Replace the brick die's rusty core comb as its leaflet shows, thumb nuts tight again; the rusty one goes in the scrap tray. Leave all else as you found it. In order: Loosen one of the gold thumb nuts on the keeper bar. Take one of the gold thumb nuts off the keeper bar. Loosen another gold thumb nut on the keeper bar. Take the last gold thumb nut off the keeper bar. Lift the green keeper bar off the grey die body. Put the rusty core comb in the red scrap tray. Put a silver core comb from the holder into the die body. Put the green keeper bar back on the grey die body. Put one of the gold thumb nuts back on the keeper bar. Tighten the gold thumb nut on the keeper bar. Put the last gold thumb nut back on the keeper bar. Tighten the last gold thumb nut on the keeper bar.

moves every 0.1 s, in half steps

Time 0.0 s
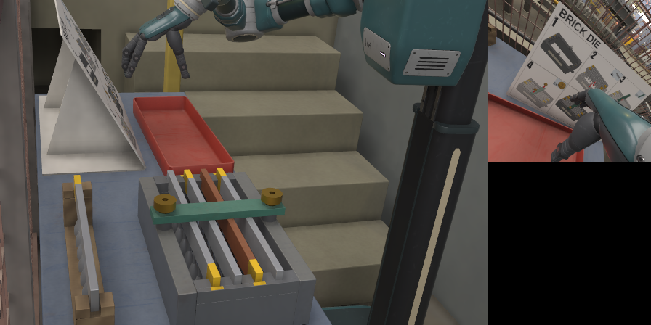C525 R461602558500600500402500478096t515488623i521606624m504606625r487607622l472604602e504588637

R502498499
hold
Ri501500500r500489501l500498501
R503500498i502500500m501500500r500458494l502476507
Rm502500500r502436467l506446496
Rm502500500r503447447l507438468
Ri501500500r502475452l504460454
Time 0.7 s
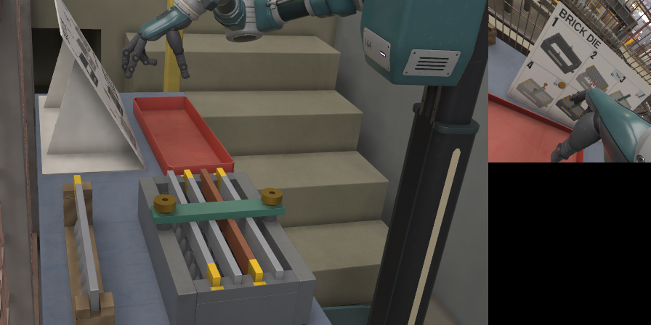C525 R461602558500600500402500478096t515488623i523605624m505606625r488552605l476565606e504588637

hold
Rl501500485
Ri500498501r500500498l501500494
R509494496t500506501i500491501m500494500l501500496
R523488491t500511501i500486501m500488500
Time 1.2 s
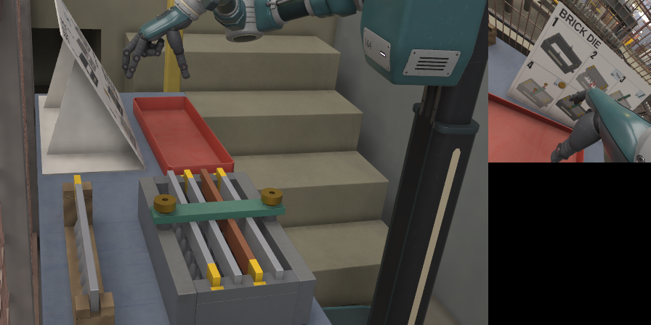C525 R462602558500600500402500478096t515489623i524603625m506605625r490540567l479539561e504588637

R546476481t500511501i500488500m500488500
R570464474t500512500i500490499m500488500e481478481
R587454466t500513500i500489500m500488500e469448481
R594452463t500513500i500488500m500488500e462428478
R588454465t500512500i500494500m500488500e463424473
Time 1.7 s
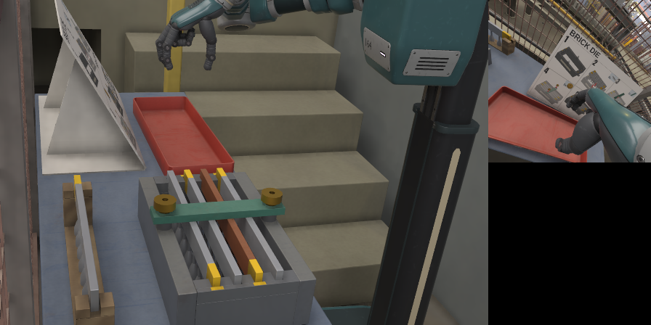C525 R480593551499600500402499478060t515508624i523582625m506585625r490540567l479539560e498579632

R576460469t500505500i500495500m500495500e468428469
R558470478t500503500m500496500e477442475
R538482484t500502500r500500499e487460482
R521490492t501513498i500493499m500493498r500500497l500500498e494478492
Rt500502500i500499500m500498500r500500499l501500500
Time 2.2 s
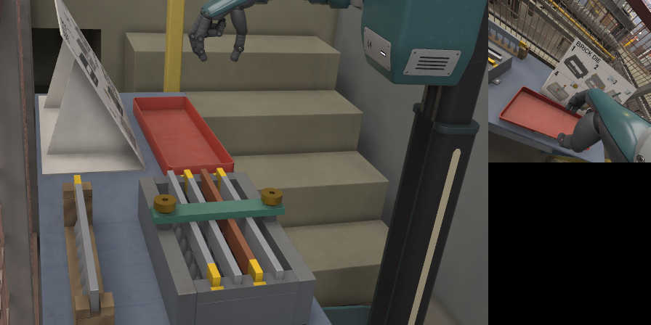C525 R493586546500600500402500478045t515517624i523576625m506577625r490540566l479539559e492565625

Rt500499500i500501500m500501500r500500501l500500501
Rl500500501
hold
hold
hold
R505498496
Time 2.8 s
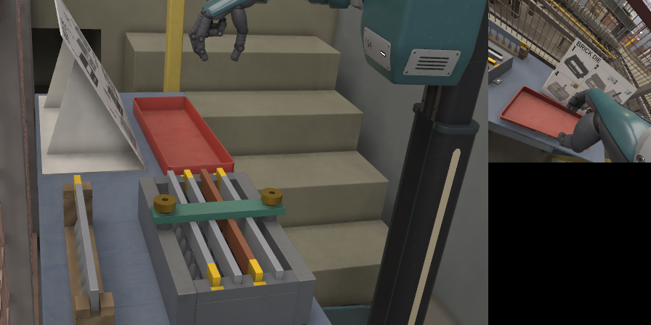C525 R493586546500600500402500478047t515516624i524577625m506578625r490540566l478539560e492565625

hold
hold
hold
B500501501
B502508508
B504520521
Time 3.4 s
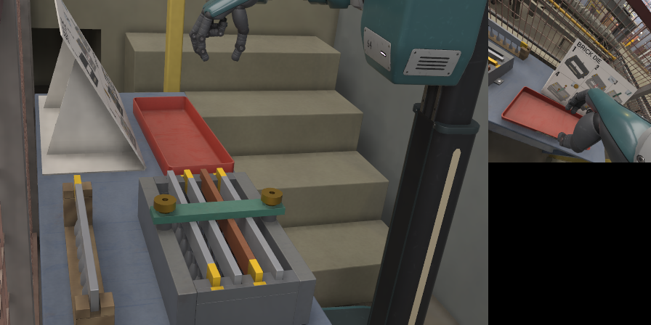C525 R493586545500600500403500478047t515516624i524577625m506578625r490540566l478539560e491565623

B507533536
R503500488 B509545548
B510554557
B511560563
B511562565
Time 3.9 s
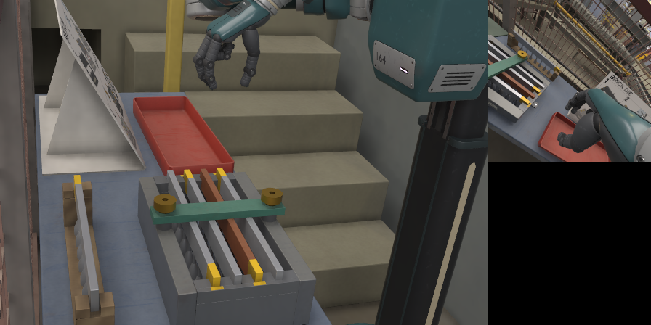C525 R500586500500600500408500460047t515516624i523577625m506578625r490540566l478539560e484565577

B510561564
B509557560
B509549553
B508539543
B505528530
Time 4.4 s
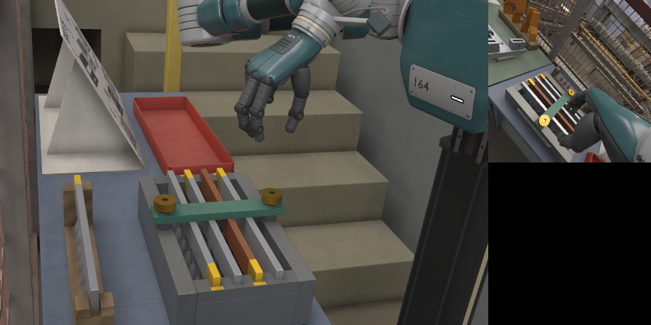C525 R519586452500600501419500442047t515516624i523577625m506578625r490540566l478539560e486565526

B503515516
hold
hold
hold
hold
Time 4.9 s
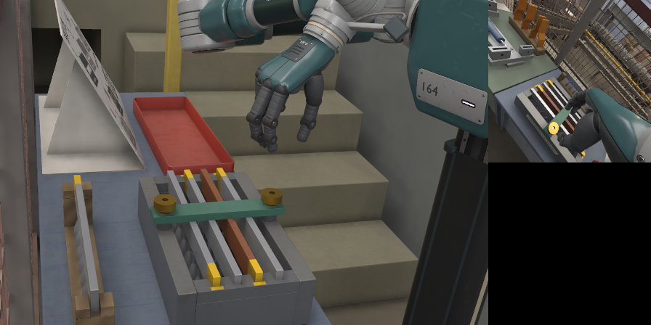C525 R521586448500600500420500440047t515516624i523577625m506578625r490540566l478539560e487565519

hold
hold
hold
hold
hold
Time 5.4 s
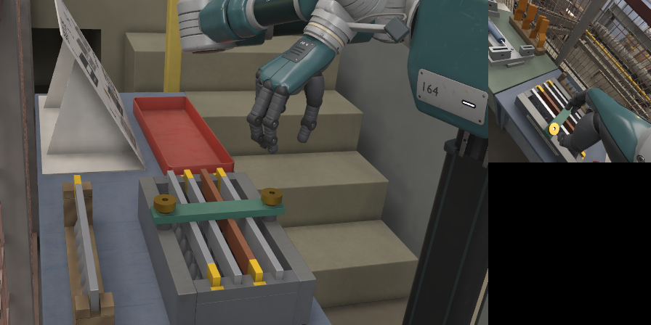C525 R521586447500600500420500439047t515516624i523577625m506578625r490540566l478539560e487565519

R503498498
R503496490496498501500
R501494482492496503500e500492503
R501490474488494504500e498484507
R501486467484492505500e497480510
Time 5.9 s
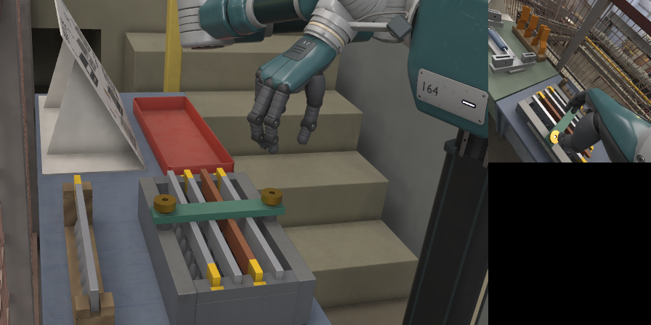C525 R521584443499600495422496437047t515516624i523577625m506578625r490540566l478539560e487563519

R500482460480488507500e497480510
R501478454477486509500e497474510
R502472449474482509500e496470515
R503464443471480511500e496466515
R505460442469476515500e497460517
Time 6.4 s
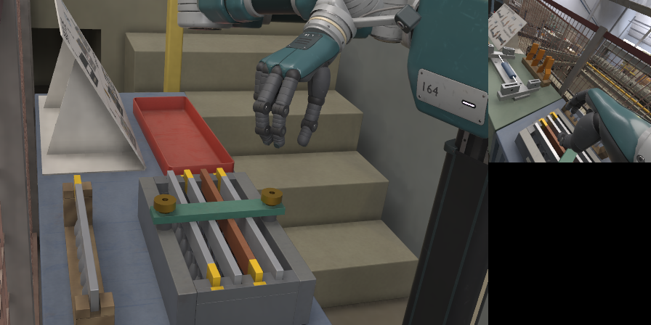C525 R521577428492595470435473429047t515516624i523577625m506578625r490540566l478539560e486555521

R509456444469472518500e497458522
R513450446470468520500e498456524
R516448451469464522500e500460524
R523448456471460524500e501456529
R528450464472458526500e502454530
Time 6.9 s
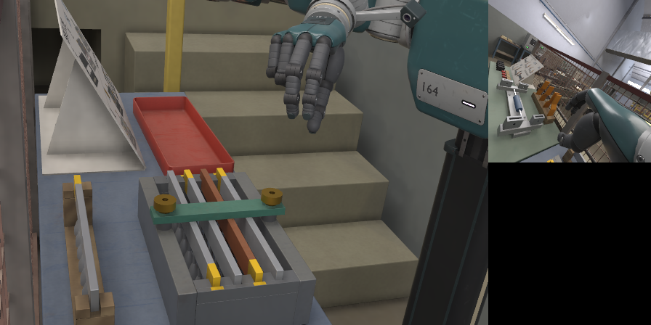C525 R524563414489582443468443424047t515516624i523577625m506578625r490540566l478539560e486543525

R533456474474456529500e504458532
R537462483478452531500e506458532
R539470492482452530500e508458531
R540482503488452528500e510460530
R540496510493452525500e511462529
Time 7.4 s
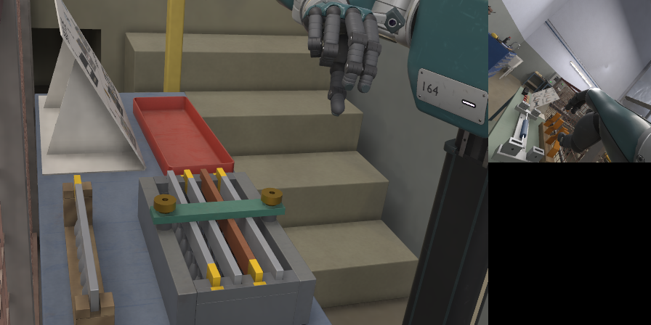C525 R534555411498569428517429431047t515516624i523577625m506578625r490540566l478539560e488531532

R534508520499452523500e513464528
R528524529509454519500e513464525
R522540536518458514500e513466521
R511554542527464513500e513468515
R497562550535472511500e513470515
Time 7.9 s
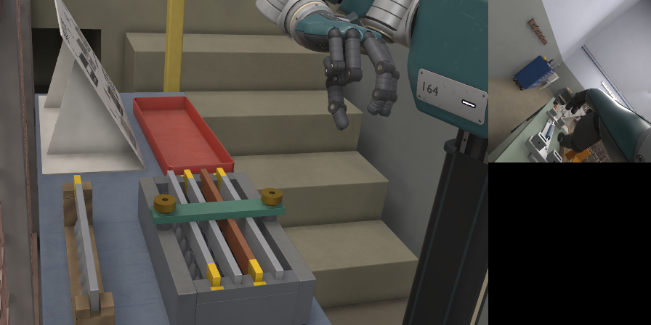C525 R539565421513579441552444436047t515516624i523577625m506578625r490540566l478539560e492521538

R483566555541480509500e515470514
R471566558544488510500e516472508
R464562559545494511500e513474508
R458556558545498511500e512478506
R456548555543502511500e511480505
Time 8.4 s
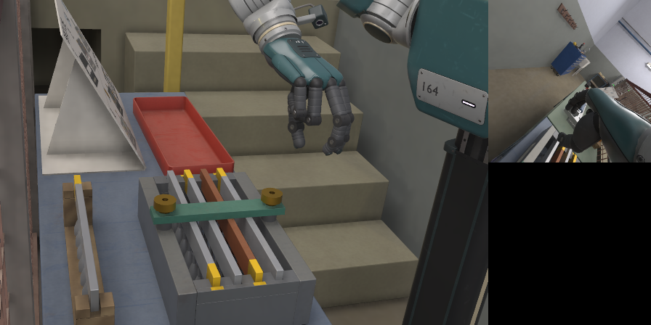C525 R529583438509597478561477424047t515516624i523577625m506578625r490540566l478539560e495514541

R458538548538506512500e510484503
R463528542531508512500e508486501
R472522533523506508500e505490504
R481512521515504507500e504492502
R493506510508502504500e502496499
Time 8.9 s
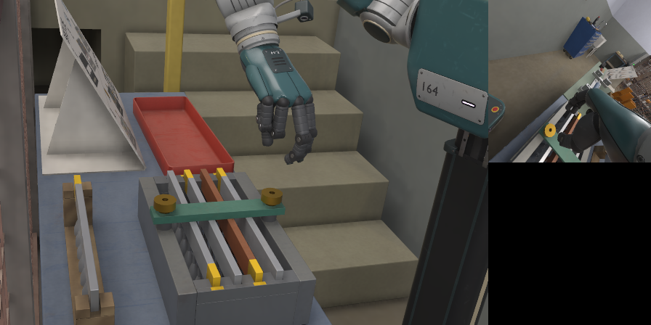C525 R520589448501600499558499418047t515516624i523577625m506578625r490540566l478539560e497511542

hold
hold
hold
R502510499
R502524499e489522498
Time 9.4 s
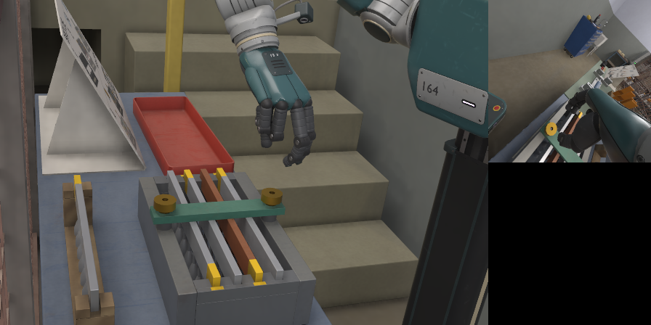C525 R520591448500600500558500418047t515516624i523577625m506578625r490540566l478539560e497511541

R503542500e482534496
R503548500e482532493
R503540500e489520491
R503526500500500503500e494512495
R504512499
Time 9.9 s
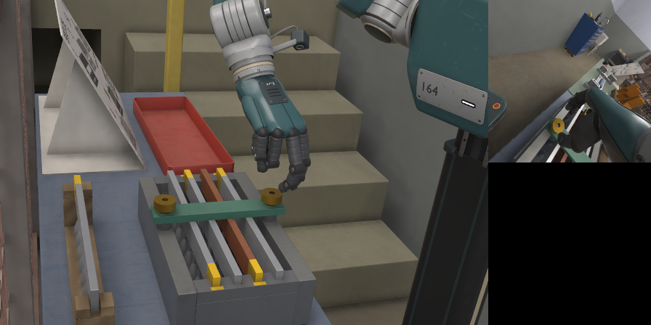C525 R519600448500600500558500418047t515516624i523577625m506578625r490540566l478539560e494516539

hold
hold
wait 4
R500508503t500506500i500495500m500495500
R498518507e491522509
R498528507e487534509
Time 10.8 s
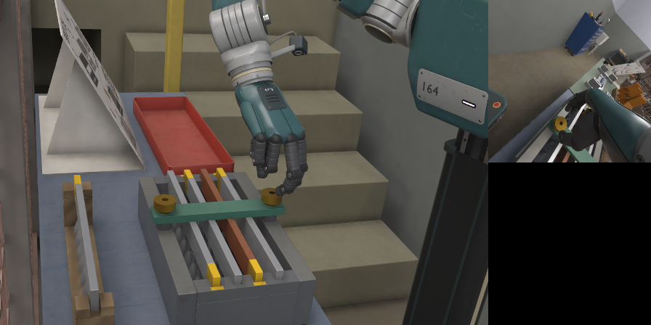C525 R519603449499600500558500418038t515521624i523573625m506574625r490540566l478539560e493518540

R501532504t500504500i500495500m500495500
R503528500t500503500
R504520499t500503500i500496500m500495500
Rt500503500i500495500m500495500
R503502500t500503500m500495500
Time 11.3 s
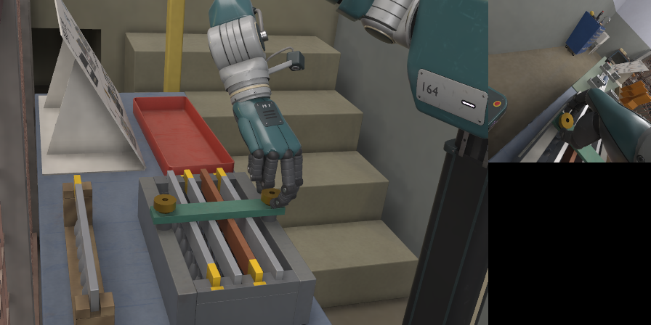C525 R519609450499600500558500418028t515525624i524568625m506567625r490540566l478539560e492522539

Rt500504500i500501500m500495500
Rt499500500i500499500m501500500
R503500500500498500500t500508498i499495498m500497498r500500498l501500499
Rt501514496i499490498m500494497r500500497l501500497
R503500500500492500500t501514496i499491498m500493497
R504498502500480500500m500493498r500500497
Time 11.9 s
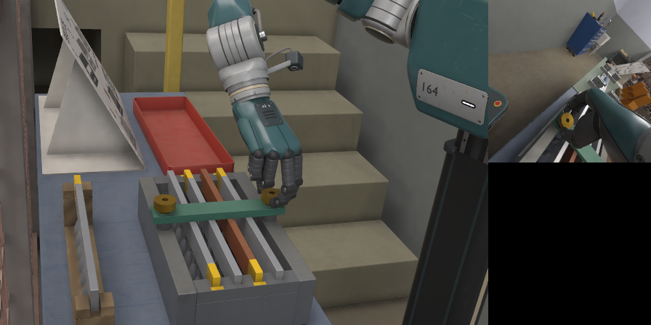C525 R519609450500600500560500420025t515527624i524567625m506566625r490540564l479539557e491523539

R504500502501444502500r500500497l501500497
R504500502501408502500t501514497i499491498
R502500503503386500500t502516496i499490497m500491497r500500497
R502500503503380500500t502518495i498489497m500490496r500501497l500500498
R502500503501380502500i498488497m500489496l500500498
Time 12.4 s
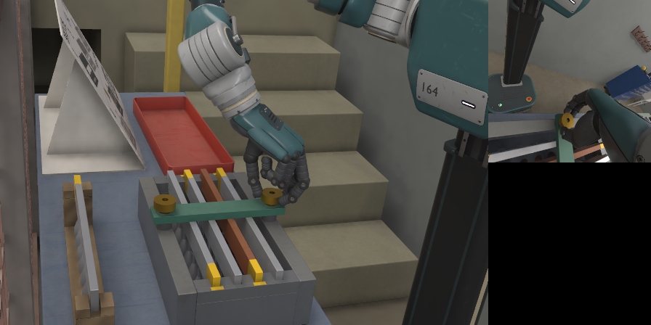C525 R519609450499600500599501489024t514528624i524567625m506566625r490540560l479539554e487535525

R502500503501380502500t503519494r500501497l500501498e512508397
R502500503501380502500t503516495i499490497m500491497l500501498
R501500502501380502500t504518494i499490497r500501498e528486403
R500500503502380503500t504517495i499491497l500501499
R500500500502380503500t503515496i499493498m500494498r500501499
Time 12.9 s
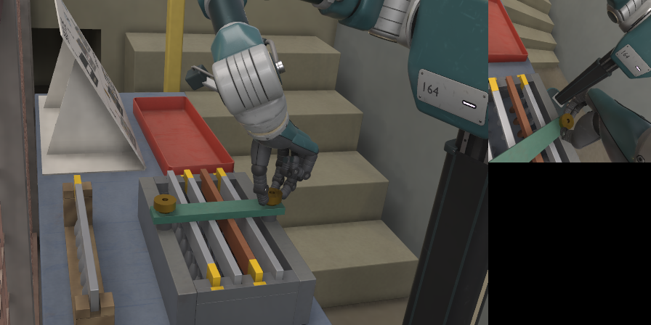C525 R519609450500600499553501584024t514526624i524565625m506565625r490541557l479540551e493534501

R500500500502380503500t504518495m500493497r499502499l500501499
R500500500501380502500t503520494i499491498m500492497
R499500498501380502500t503521494
R499500498500380503500
R499500498500380503500
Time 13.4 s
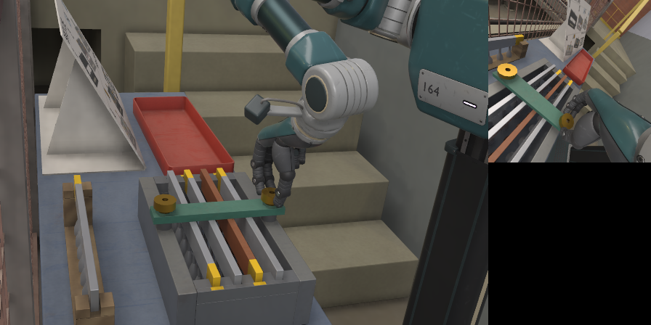C525 R519609450500600500447500585024t515527624i524565625m506565625r490543556l478541551e497531493

R500500497498380501500
R500500497500382500500e491470541
R500500497498382501500
R503500498498380501500
R503500498500380500500e477482601
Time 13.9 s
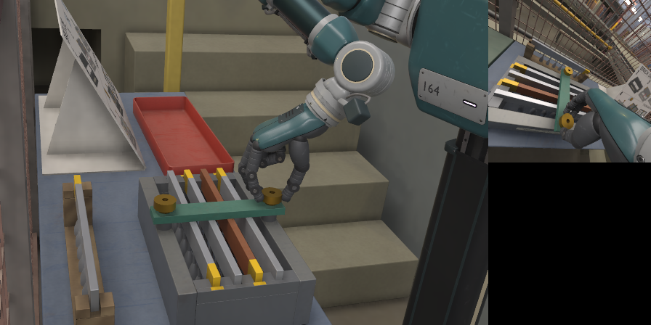C525 R519609450500600500400500491024t515526624i524565625m506565625r490543556l478541551e494525506

R503500498500380500500
R503500498498380501500e482500632
R503500500499384498500
R503500500499390498500e504496611
R502498499497422500500
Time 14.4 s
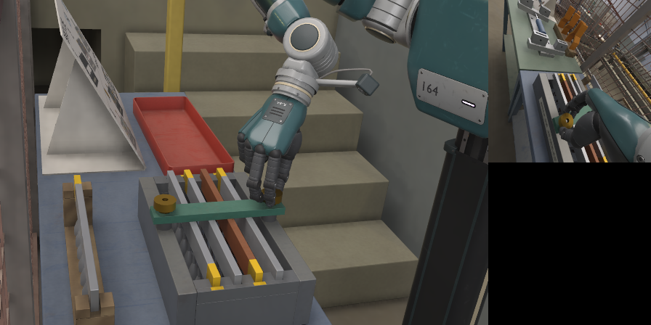C525 R519609450499600501461501408024t517527624i524566625m506565625r490543556l478541551e491523536

R502498499496464498500t502521494i498490497
hold
hold
Rt501520494
Rt500510498i499495499m500497499
R504500499499504498500t500499500i500501500m500501500e495516506
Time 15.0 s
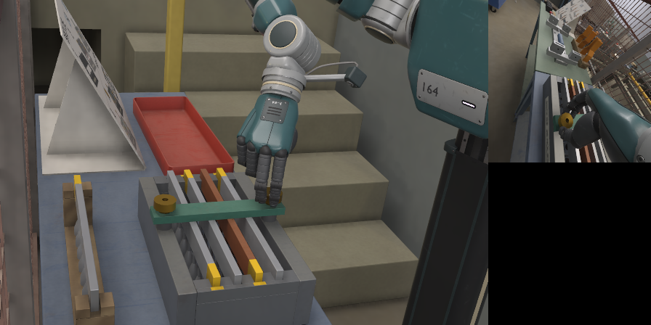C525 R519609450499600500476500403024t517526624i524566626m506565625r490543556l478541551e492522540

R503500500499512498500e492528506
R501500502500524500500t500499500i500502500m500502500
R501500502502558499500t500498500i500502500m500502500
R503500500500590497500t500497500i500503500m500503500
R506500498499610498500t499496500i499505500m500505500r500499502l500499501
